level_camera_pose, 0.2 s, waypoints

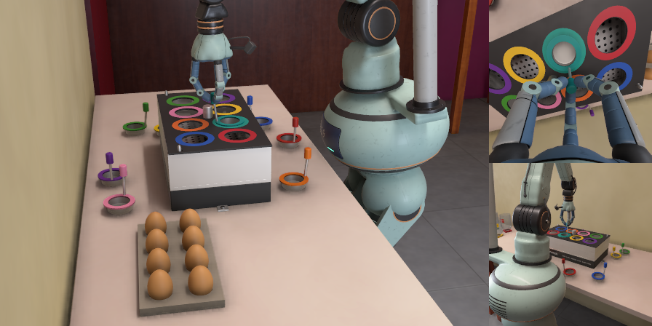R -76 444 1382, 2 100 -2, -61 -1 -79, 11, tips 0 -13 146, 13 7 146, -11 7 145. Base. Camera 655, 0 41 91, 100 1 0
R481611596502600498439499421011t500500500i500500500m500500500 B500500500

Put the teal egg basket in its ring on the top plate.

R481610596502600498439499421015t500497500i503502500m498502500
